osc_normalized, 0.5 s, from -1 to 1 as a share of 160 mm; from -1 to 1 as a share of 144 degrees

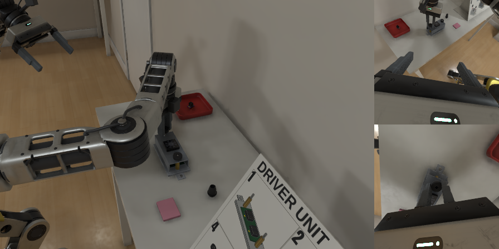R 533 -225 871, 0 0 -100, 97 23 0, 24. L 370 65 1049, 27 -73 -63, -95 -31 -5, 110. Camera 35 -808 1450, 57 56 -59, 71 -70 2

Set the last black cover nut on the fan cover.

[-0.002, 0.000, -0.057, 0.000, 0.001, 0.006, 1.00, 0.000, 0.000, 0.000, 0.000, 0.000, 0.000, -1.00]
